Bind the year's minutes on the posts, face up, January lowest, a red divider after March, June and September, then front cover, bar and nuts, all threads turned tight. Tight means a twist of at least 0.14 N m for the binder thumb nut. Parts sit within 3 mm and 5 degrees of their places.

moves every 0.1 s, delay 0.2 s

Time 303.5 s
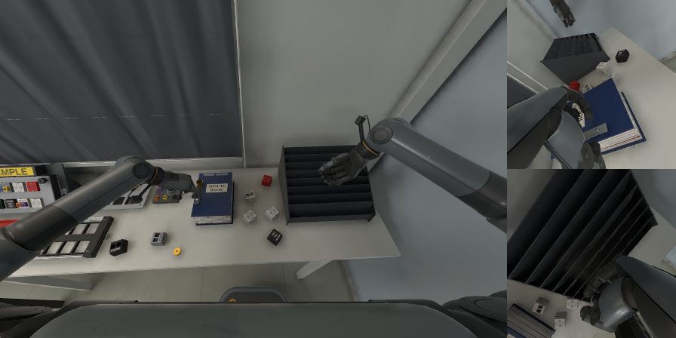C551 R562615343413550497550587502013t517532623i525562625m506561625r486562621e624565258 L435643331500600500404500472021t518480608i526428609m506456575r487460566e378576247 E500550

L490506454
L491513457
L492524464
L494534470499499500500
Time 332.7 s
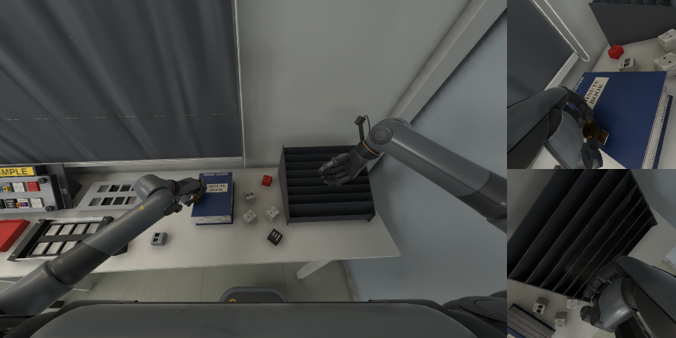C551 R562615343413550497550587502013t517532623i525562625m506561625r486562621e624565258 L441654338499600499439499421009t517472608i525439609m506456569r487460561e385591242 E500550

L502499500500553499500
L503500500500556499500m500500497r500499498
L503500500499549499500t501497499i500505498m500500499r500499499
L502500500499529500500t500499500i500501500m500500501r500500501
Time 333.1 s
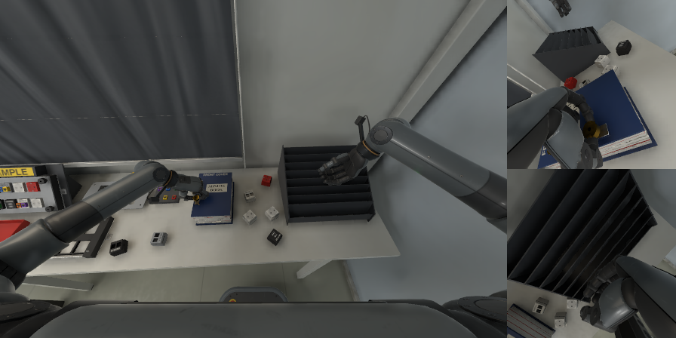C551 R562615343413550497550587502013t517532623i525562625m506561625r486562621e623565258 L441654338499600500401499483009t517472608i525439609m506456566r487459558e383583259 E500550

L501500500500501500500t500501500i500499500
L499500501500470500500t499502500i500499500
L497500501499450500500t499503499i500498499
L497500500499445500500t500503500i500498500e484500456
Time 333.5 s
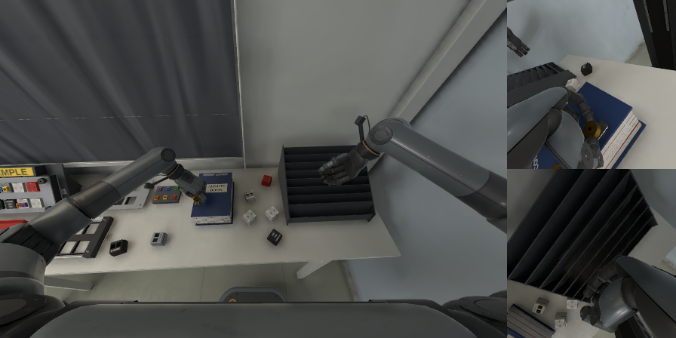C551 R562615343413550497550587502013t517532623i525562625m506561625r486562621e623565257 L442653338500600500403500524010t518473608i525437610m506456566r487458558e388584268 E500550

L498499499500446500500t500504500i500497500e493511455
L498499499501448500500t500502500i500497500e502520456
L499499500501449500500t500499500i500497500m500501504r500501504
L499499500501448500500m500500506r500501505e528543460
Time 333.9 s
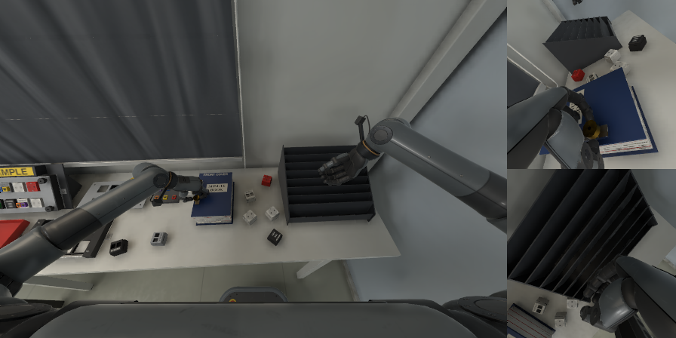C551 R562615343413550497550587502013t517532623i525562625m506561625r486562621e624565258 L441654338499600498413498450015t517477608i526435609m506456566r487458558e383585251 E500550

L498500499501446500500m500500506r500501506
L497500498501444500500m500500504
L498500498501442501500m500500503r500500503
L499501498500440501500
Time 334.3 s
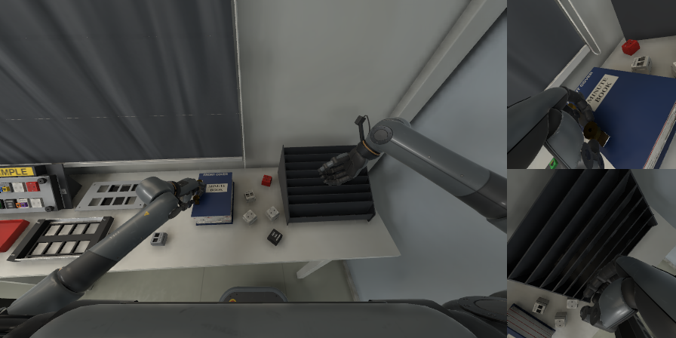C551 R562615343413550497550587502013t517532623i525562625m506561625r486562621e624565257 L440653338501600499472499404016t517476608i526432609m506456572r487459563e393601235 E500550

L500500498499441501500i500502500e561530513
L501500498499440501500i500506500r500500501
L502500497499441501500e551513532
L503500498500456501500i499506500e529505530
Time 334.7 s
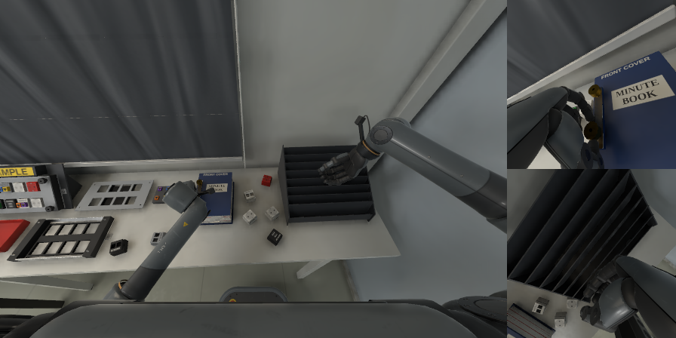C551 R562615343413550497550587502013t517532623i525562625m506561625r486562621e623565258 L439653337501600500554499416016t517476608i526432609m506456574r487460566e418618233 E500550

L502500500500479501500i499506500
L500500501499509501500i500506500
L498500501499538501500t501497499i500502498e469494478
L499500501500554500500t501494498i500504496m500500498r500500498
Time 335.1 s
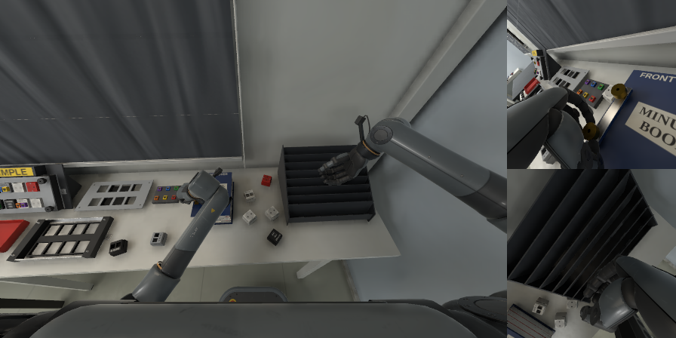C551 R562615343413550497550587502013t517532623i525562625m506561625r486562621e623565257 L440653336501600501593500464012t517476608i525439610m506456575r487460567e432621243 E500550

L499500502501559500500t501491497i500506496m500500497r500500497
L499499503501560500500m500500497r500500497e438471484
L499499503500559500500i499508496m500500497r500500497
L500499503500558499500m500500497r500500497
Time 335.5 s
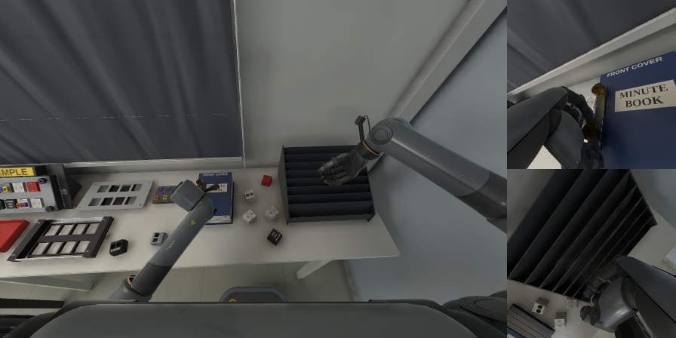C551 R562615343413550497550587502013t517532623i525562625m506561625r486562621e623565258 L440654337500600500548500412010t518474608i525439609m506456573r487460565e415616234 E500550

L501499503500557499500t500495498m500500497r500500497
L501499502501554499500
L501499502500551499500i499508496m500500497r500500497
L501500502500549499500
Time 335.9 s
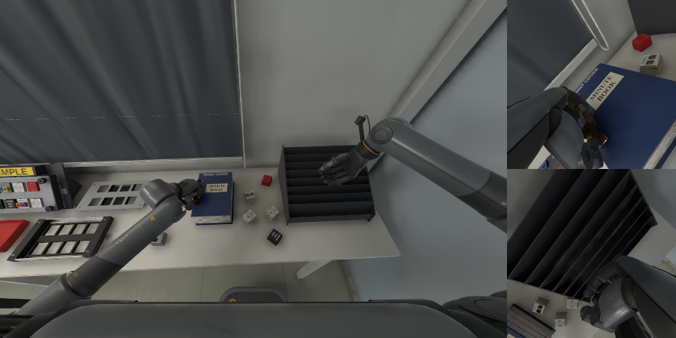C551 R562615343413550497550587502013t517532623i525562625m506561625r486562621e624565258 L441654338499600499464499407009t517473608i525439609m506456569r487459561e390598237 E500550

L500500502500550499500e496478540
L501499502500551499500m500500497r500499498
L502499501499555499500
L503500501499555499500t500496498i499506497
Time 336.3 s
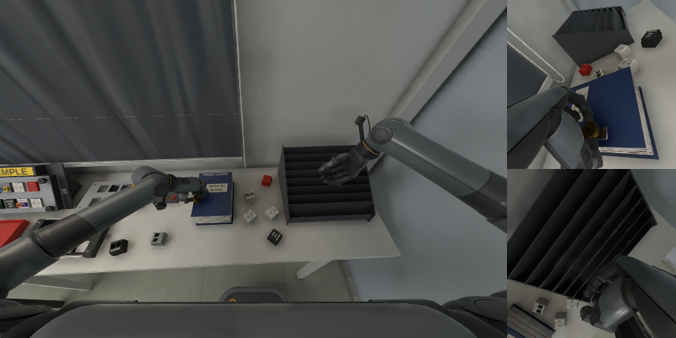C551 R562615343413550497550587502013t517532623i525562625m506561625r486562621e623565258 L441654338499600500411499455009t517472608i525439609m506456566r487459559e381582253 E500550

L503499502500540499500t500499499i500503499m500500501r500500501
L502499502500520500500t500501500i500499500m500500502r500501501
hold
Lt499502500i500499500
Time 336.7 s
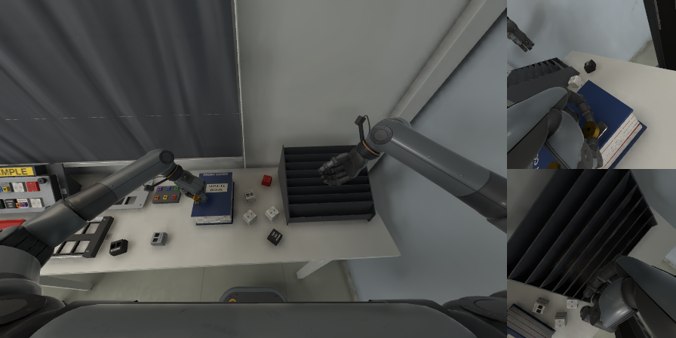C551 R562615343413550497550587502013t517532623i525562625m506561625r486562621e624565257 L442654338500600500403500525009t517473608i525438609m506456564r487459557e388583268 E500550

Lt499503500i500498499
Lt499505500i500496499
Lt500504500
Lt500500499i500496500m500500504r500500504
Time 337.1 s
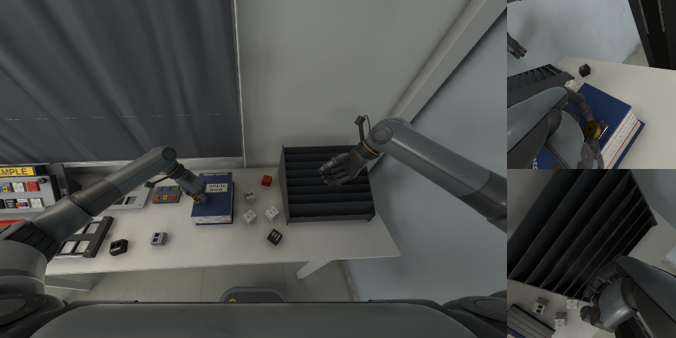C551 R562615343413550497550587502013t517532623i525562625m506561625r486562621e624565257 L442653338500600500405500531013t517475608i525436609m506456566r487459558e389583270 E500550

L500500499m500500506r500501506
L501500499t501498500i500499500m500500506r500501506
Lm500500505r500500504
Lr500499503
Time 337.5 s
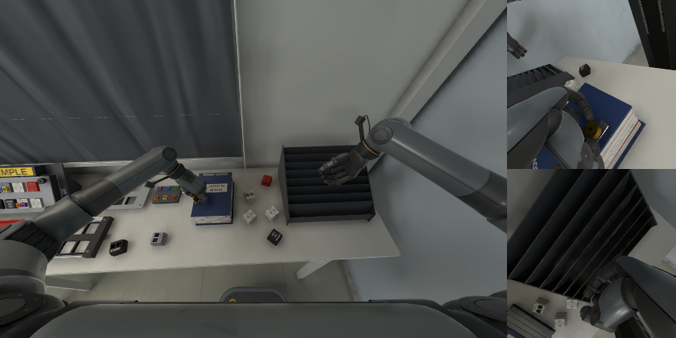C551 R562615343413550497550587502013t517532623i525562625m506561625r486562621e623565258 L442653338500600500405500531017t517478607i526431609m506456569r487460562e389583270 E500550

Lt500499500m500500502
Lr500500501
L499500499500489499500
L498500500500467499500
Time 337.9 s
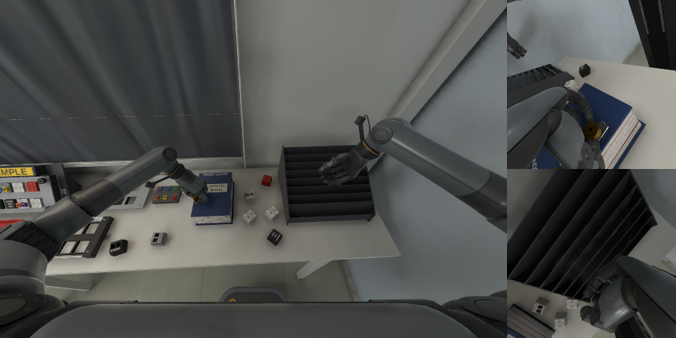C551 R562615343413550497550587502013t517532623i525562625m506561625r486562621e623565257 L442653338499600500405499531017t517477608i526431609m506456574r487460566e389583270 E500550

L496500499500450500500
L496499499500445500500
L498499499500447499500e491506456
L499499500501449499500e502521456
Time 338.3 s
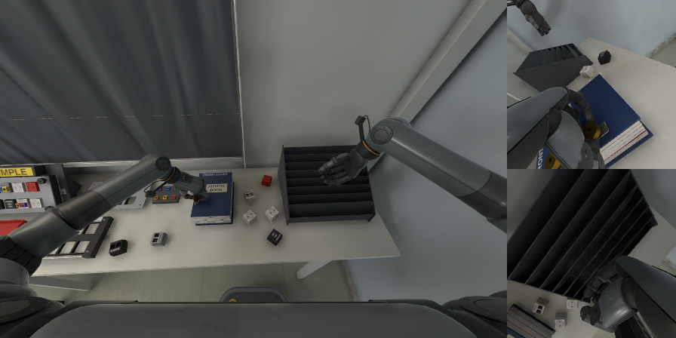C551 R562615343413550497550587502013t517532623i525562625m506561625r486562621e623565257 L441654338499600500401499488016t517476608i526431609m506456575r487460567e384582260 E500550

L499499500501450500500
L499499500501450500500e527544460
L498499499501447500500
L497500498501444501500
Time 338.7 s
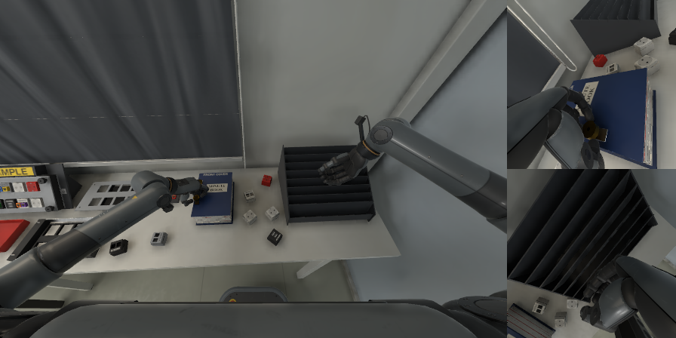C551 R562615343413550497550587502013t517532623i525562625m506561625r486562621e623565257 L441653338500600499436499423016t517476608i526431609m506456575r487460567e383589243 E500550

L498500498500442501500
L499500498500441501500
L500500498500441501500e561531512
L501500498500441501500t500495500i500505500
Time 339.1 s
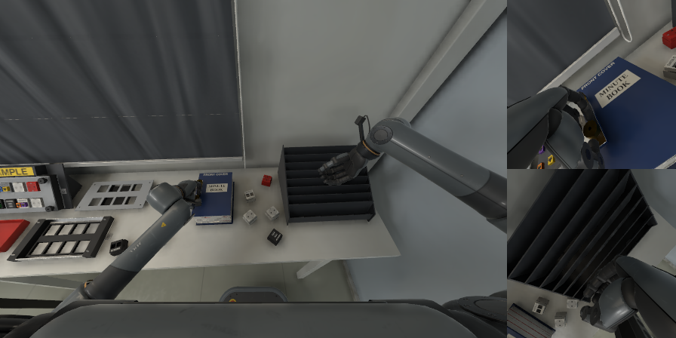C551 R562615343413550497550587502013t517532623i525562625m506561625r486562621e624565258 L440653337501600500512500401016t517476608i526431609m506456575r487460567e405610231 E500550

L502501498499441501500e553514532
L502500498499454501500t500501500i499505500e532506532
L502499500499476501500i500505500
L500500501499506501500t501500499i500501499
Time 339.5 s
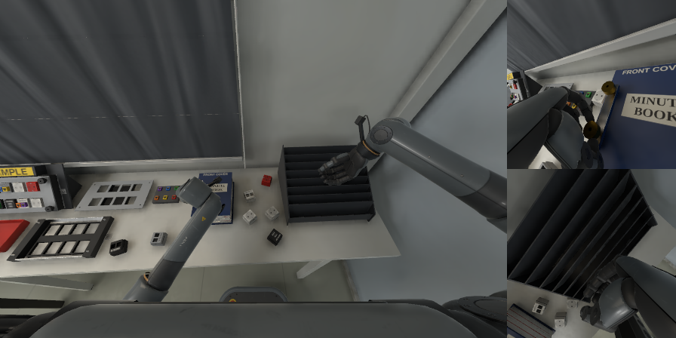C551 R562615343413550497550587502013t517532623i525562625m506561625r486562621e623565258 L440653336501600500584499445012t516474608i526435609m506456575r487460567e429621239 E500550

L498500501500536501500t501496498i500503498m500500499r500500498
L498500501500553500500t501495499m500500497r500500497
L498499501500558500500i500503499r500500497
L499499503501560500500t500496499i500504499m500500497r500500497
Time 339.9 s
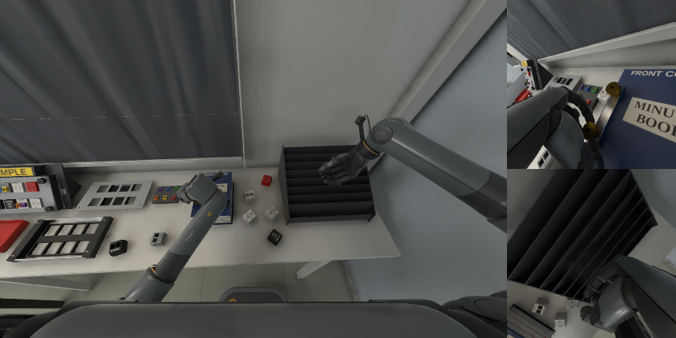C551 R562615343413550497550587502013t517532623i525562625m506561625r486562621e623565257 L440653336500600500581500442012t517475607i525438608m506456574r487460566e426620239 E500550

L501500503501559500500t500496498i500504498m500500497r500500497
L502499502500559499500t500495498i500505498m500500497r500500497e440454507
L503499502500557499500m500500497r500500497
L503499502500554499500t500494498i499508497m500500497
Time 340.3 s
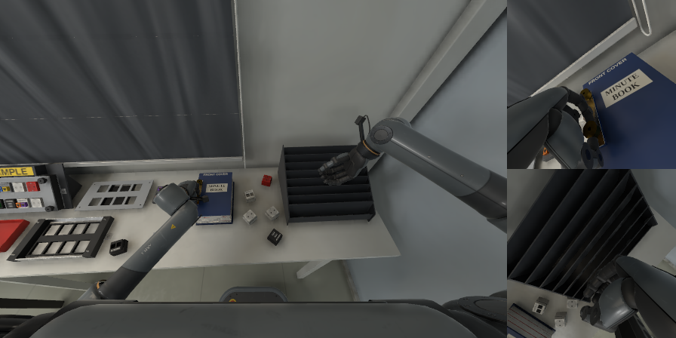C551 R562615343413550497550587502013t517532623i525562625m506561625r486562621e624565258 L440653337499600500508500400009t518472607i525438608m506456570r487460562e402609232 E500550

L503499501500550499500t501494498m500500497r500499497
L502500501500547499500m500500497e480458539
L502500500500547499500
L503500500499549499500m500499498r500499499
